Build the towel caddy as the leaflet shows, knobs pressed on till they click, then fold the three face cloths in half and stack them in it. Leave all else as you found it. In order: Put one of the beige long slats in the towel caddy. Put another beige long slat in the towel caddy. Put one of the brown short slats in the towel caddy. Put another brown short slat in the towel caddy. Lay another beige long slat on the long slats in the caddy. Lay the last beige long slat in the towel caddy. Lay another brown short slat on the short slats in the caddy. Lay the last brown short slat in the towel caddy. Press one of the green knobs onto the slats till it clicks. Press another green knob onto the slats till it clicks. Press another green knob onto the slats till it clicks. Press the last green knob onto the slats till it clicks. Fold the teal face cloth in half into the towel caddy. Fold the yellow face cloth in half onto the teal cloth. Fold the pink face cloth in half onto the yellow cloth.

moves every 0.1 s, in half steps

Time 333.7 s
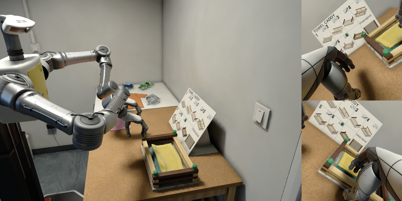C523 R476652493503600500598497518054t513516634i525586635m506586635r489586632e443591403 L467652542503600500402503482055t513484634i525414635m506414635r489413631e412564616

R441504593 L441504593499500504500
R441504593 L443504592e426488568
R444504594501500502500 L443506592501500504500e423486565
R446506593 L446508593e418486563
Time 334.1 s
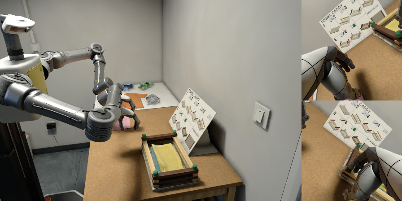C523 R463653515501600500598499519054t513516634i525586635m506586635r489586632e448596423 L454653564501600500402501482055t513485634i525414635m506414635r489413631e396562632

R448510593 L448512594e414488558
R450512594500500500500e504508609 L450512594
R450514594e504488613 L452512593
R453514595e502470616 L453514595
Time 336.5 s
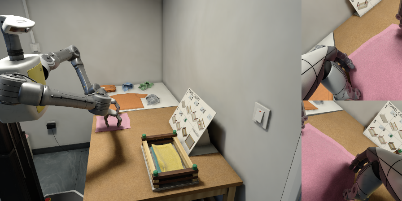C523 R428682574502600500598498518054t513516634i525586635m506586635r489586632e431605490 L419682623502600500402502481055t513485634i525414635m506414635r489413631e346568652

R499510498 L499510498
R497510499 L499510498
R497510497 L497510499
R499510496 L499508498
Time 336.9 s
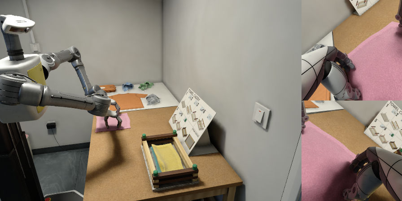C523 R428685574502600500598498518054t513516634i525586635m506586635r489586632e430607491 L419685623502600501402502481055t513485634i525414635m506414635r489413631e346570652

R499508498 L499508498e510508499
R499508498 L499508498e510508499
Le510504499
hold
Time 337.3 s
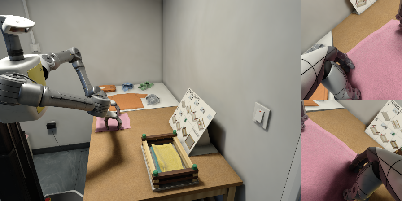C523 R428687574502600500598498518054t513516634i525586635m506586635r489586632e430608491 L419687623502600501402502481055t513485634i525414635m506414635r489413631e348571652

hold
L497500497
hold
Lm500500501
R499500496
hold
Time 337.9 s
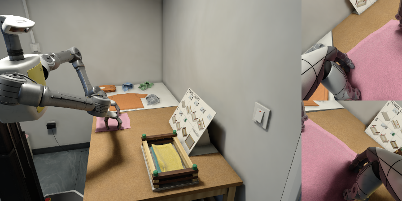C523 R428687574502600500598498518054t513516634i525586635m506586635r489586632e430608491 L419687623502600501402502481055t513484634i525414635m506413636r489413631e348570652

R501498496
R501498496
hold
hold
Rt501505500i500497500m500497500r500496500 L499500498t501496500i500503500m500504500r500503500
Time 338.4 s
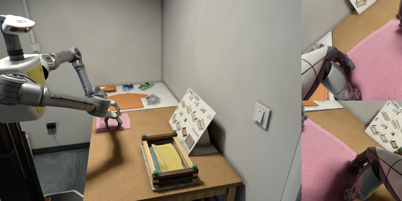C523 R429687574502600500598498518054t513516634i525586635m506586635r489586632e430608490 L419687623502600501402502481055t513484634i525414635m506414636r489413631e348570652

R499500496t501506500i500495500m500495500r500495500 Lt501495500i500505500m500506499r500505500
Rr500495500 Lr500505500
R499500498t501505500i500495500m500495500r500494500 Lt501495500i500505500m500506500r500505500
Ri500495500m500495500r500494500 Lt501495500i500505500m500505500r500505500
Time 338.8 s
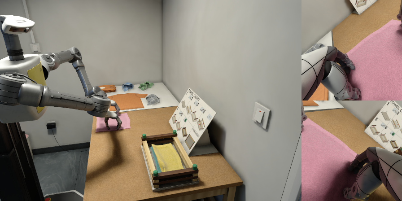C523 R429687574502600500598498518046t513519634i525581635m506581635r489580632e430608490 L419687623502600501402502481048t513483634i525418635m506419635r489419631e348570652

Rt501505500i500495500m500495500r500494500 L499500498m500505500r500505500
Rt501505500i500495500m500495500r500494500 Lt501495500i500505500m500506500r500505500
Rt501506500i500494500m500495500r500494500 Lt501494500i500505500m500505500r500505500
Rt501506500i500494500m500495500r500494500 Li500505500m500505500r500505500
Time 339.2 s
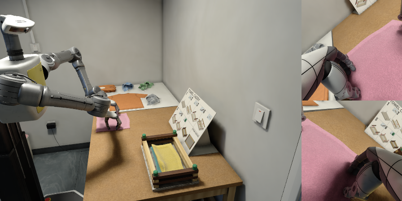C523 R429687574502600500598498518039t514521635i525575636m506576636r489572632e430608490 L419687623502600501402502481042t513481635i525423635m506423636r489425631e348570652

Rt501507500i500494500m500495500r500494500 Lt501493500i500505500m500506500r500505500
Rt501507500i500494500m500494500r500494500 Lt501493500i500505500m500506500r500505500
Rt501508500i500493500m500494500r500494500 Lt501492500i500506500m500506500r500505500
Rt502509499i500493499m500494499r500494500 Lt501491499i500506500m500507499r500505500
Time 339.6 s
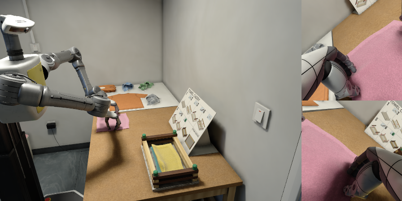C523 R429687574502600500598498518031t514523635i525570636m506572636r489566632e430608490 L419687623502600501402502481035t514478635i525427636m507427636r489431631e348570652

Rt501505499i500492499m500494499r500494500 Lt502491499i500506500m500507499r500505500
Ri500493499m500494499r500494500 Lt502491499i500507499m500507499r500505500
Ri500494500m500495500r500494499 Li499507499m500506499r500505500
Ri500494500m500495500r500494499 Lt500497499i499507499m500506499r500505500
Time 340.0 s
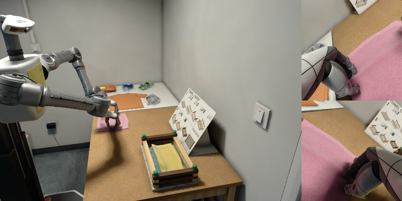C523 R429687574502600500598498518021t515527635i525563636m506565635r489559632e430608490 L419687623502600501402502481023t515473635i525433636m507434636r489437631e348570652

Ri500494500m500495500r500494500 Li500506500m500506500r500505500
Ri499492499m500495500 Li500506500m500505500r500505500
Ri499497499m500495500 Li500506500m500505500r500505500
Rm500495500 Li499507499m500506499r500505500
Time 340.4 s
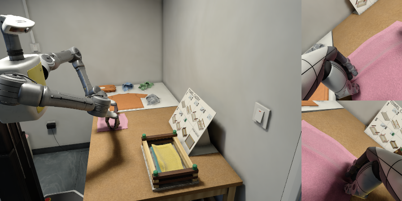C523 R429687574502600500598498518016t515527634i526559637m506559636r489552632e430608490 L420687623502600500402502481017t515473634i525439636m507440636r489444632e348570652

Rm500494500 Li500507499m500506499r500505500
Rm500494499 Li500507499m500506500
Rt501505500i499497499m500498499 Lm500505500
Rt501513498i499493498m500496498 Lt501492499i499502499m499502499
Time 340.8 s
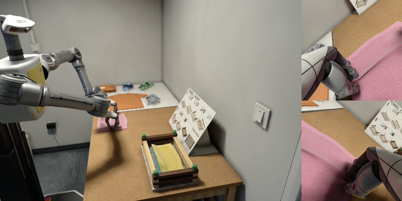C523 R429687574502600500598498518014t515527635i525559636m507556636r489552632e430607490 L420687623502600500402502481010t515472634i525447635m507445636r489449632e348570652

Rt502521495i498488496m500494497 Lt502482496i498506497m499504497
Rt503525492i497486494m499492496 Lt503474493i497510495m499507496
Rt502522493i497488496m499492497 Lt503474493i497510496m500508496
Rt502521493 Lt502476493
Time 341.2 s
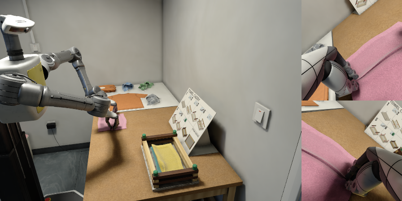C523 R429687574502600500598498518003t516535634i524553635m506554635r489552632e430608490 L419687623502600500402502481004t516468634i524450634m507445636r489449632e348570652

Rt502521493i498489496 Lt502476493i498510496m499509496
Rt502523492i498488495m500491496 Lt502476492
Rt502523492 Lt502477492m499510496
Rt502523492 Lt503476492
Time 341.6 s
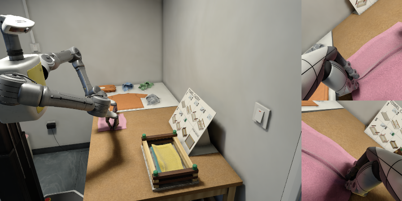C523 R429687574502600500598498518002t516535634i524552635m507553636r489552632e430607490 L419686623502600500402502481003t516467634i526450634m506446636r489449632e348570652

Rt502523492 Lt503476492
R496498499t502524492m498491496 L497500499t503475492
R496494499t502524492 L497496499t503475492
R497490499t502524492 L499492498t503475492
R497484499499500503500t503524492i497487494 L499486498501502502500t503475492
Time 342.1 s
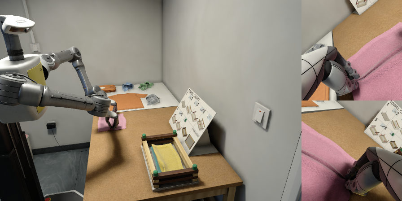C523 R429686574502600500598498518002t516535634i524553635m506553636r489552632e430607490 L419686623502600500402502481002t516466634i527451634m508445637r489449632e348570652

R497480499t503524492 L499482498t503475492
R497480497t503524492 L501478496t503476492
R497480497t502524492 L499478496498500501500t503475492
R497478499501500502500t502523492 L499478498t503475492
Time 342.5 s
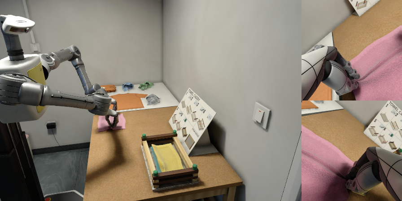C523 R428682574501600500598499518001t516536634i523553635m506553637r489552632e431605490 L419682623501600500402501482002t516466634i527451634m508445637r489449632e347567652

R497478499t503523492 L500480500t503475492
R499480498t503524492 L499480498501500502500t503476491
R499484498t503524492 L499482498t503476491
R497488499t503524492 L499486498t503476491
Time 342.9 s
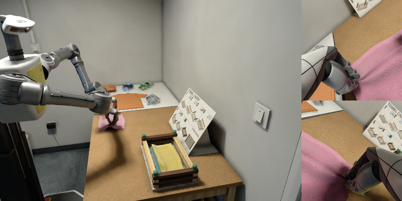C523 R428679574500600500598500518001t516536635i523553635m506553637r489552632e433603490 L419679623500600500402500482002t516465635i527450634m508445637r489449632e346564652

R497492499t503524491 Lt503475491
Rt503524491 Lt503475492
Rt503524491 Lt503475492
Rt503524492 Lt503475491
Rt503523492 Lt503475491
Rt503523492 Lt503475491
Rt503524491 L501496496t503475491
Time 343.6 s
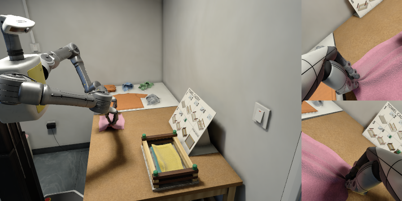C523 R428678574500600500598500518001t516536635i523553635m506554637r489552632e433602490 L420678623500600500402500482002t516465635i527450634m508445638r489449632e345563652

Rt503524491 L500496494t503475491
Rt503524491 Lt503475491
Rt503524492 Lt503475491
Rt503524492 L499498498t503475491
Rt503524492 Lt503475491
R499492496t503524491 L499492498t503475491
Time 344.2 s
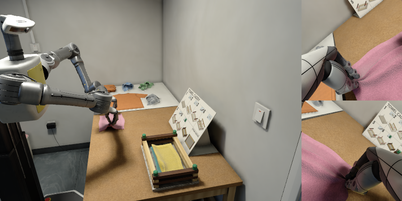C523 R428678574500600500598500518001t516536635i523553635m506554637r489552632e433602490 L420678623500600500402500482002t516465635i527450634m508445638r489449632e346563652

R499486496t503524491 L499484498t503475491
R501478497t503524491 L499476498t503475491
R501472497t503524491e504494499 L501472497t503475491
R501468497t503524491 L501468497t503475491
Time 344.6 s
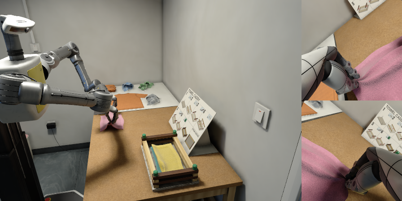C523 R429674574500600500598500518001t516536635i523553635m506554637r489552632e434601490 L420674623500600500402500482002t516465635i527450634m508445638r489449632e344561652

R503464497t503524491e509476501 L501464497t503475491
R504462494t503524491e515456505 L503462497t503475491
R504462492t503524491e516454503 L502462495t503475491
R506462492t503524491e514468497 L506462492t503475491
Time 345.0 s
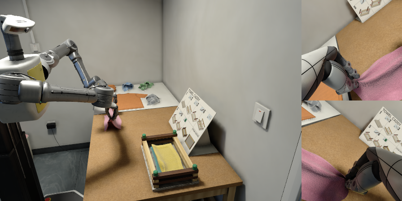C523 R429667573500600500598500518001t516536635i523553635m506554637r489552632e436594490 L421667623500600500402500482002t516465635i527450634m508445638r489449632e342556652

R509462490t503524491 L509462488t503475491
R512464485t503524491 L512462485t503475491
R515464482t503524491 L513462483t503475491
R520462478t503524491 L517462477t503475491
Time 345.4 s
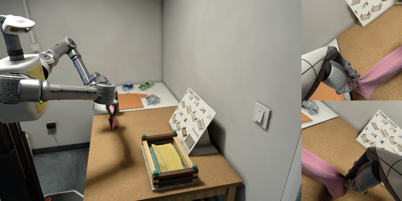C523 R432660571500600500598500518001t516536635i523553635m506554637r489552632e440589487 L423659620500600500402500482002t516465635i527450634m508445638r489449632e341552652

R522460473t503524491 L522460473t503475491
R525462468t503524491 L525462468t503475491
R525464464t503524491 L527464463t503475491e530488496
R527468461t503524491 L528468460t503475491
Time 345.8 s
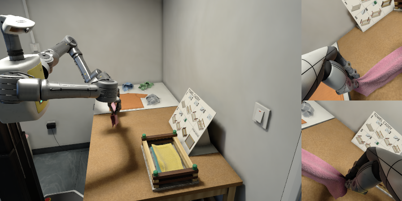C523 R437652565500600500598500518001t516536635i523553635m506554637r489552632e444583481 L429652614500600500402500482002t516465635i527450634m508445638r489449632e345550651

R529472456t503524491 L527470457t503475491
R527478450t503524491e522490448 L527478450t503475491
R526484446t503524491 L528482446t503475491
R527488439t503524491 L527486439t503475491
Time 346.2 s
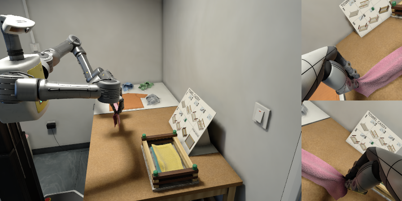C523 R443648556500600500598500518001t516536635i523553635m506554637r489552632e449580470 L435648605500600500402500482002t516465635i527450634m508445638r489449632e353549650

R530490434t503524491 L528490435t503475491
R529490432t503524491 L529490431t503475491
R529490431t503524491 L530488430t503475491e575506478
R530490430t503524491 L530488430t503475491e574506476
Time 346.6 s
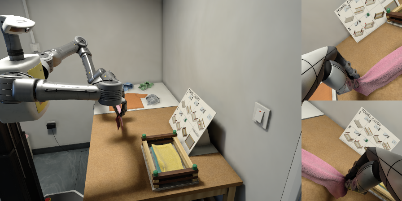C523 R450646542500600500598500518001t516536635i523553635m506554637r489552632e453577456 L441646591500600500402500482002t516465635i527450634m508445638r489449632e367551647

R530490430t503524491 L530490430t503475491e574506474
R530490430t503524491 L529490431t503475491e572506470
R529490431t503524491 L529488431t503475491e573502466
R529490431t503524491 L530488430t503475491e575504459
